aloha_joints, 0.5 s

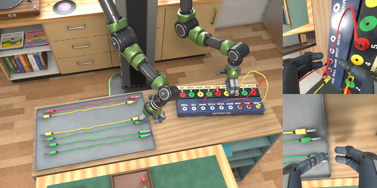R joints -31 35 50 -36 -102 -66, 586 12 46, 0 0 -100, -9 100 0, 19, tips 0 -17 129, 12 19 131, -12 19 130. L joints 32 4 105 -1 -110 -37, 503 427 110, 62 -4 -79, -78 6 -62, 30, tips 0 24 130, 12 -23 130, -12 -23 131. Torso joints 635. Base. Camera 1293 -110 1269, -59 6 -81, 10 99 0
[0.556, 0.066, 1.834, -0.025, -1.919, -0.640, 0.24, 0.000, 0.024, 0.130, 0.012, -0.023, 0.130, -0.012, -0.023, 0.131, -0.546, 0.605, 0.873, -0.634, -1.776, -1.154, 0.15, 0.000, -0.017, 0.129, 0.012, 0.019, 0.131, -0.012, 0.019, 0.130, 0.635, 0.000, 0.000, 0.000]

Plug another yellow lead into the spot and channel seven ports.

[0.549, 0.073, 1.819, -0.030, -1.919, -0.626, 0.24, 0.000, 0.024, 0.130, 0.012, -0.023, 0.130, -0.012, -0.023, 0.131, -0.529, 0.574, 0.934, -0.634, -1.799, -1.155, 0.17, 0.000, -0.018, 0.129, 0.012, 0.018, 0.130, -0.012, 0.018, 0.130, 0.635, 0.000, 0.000, 0.000]
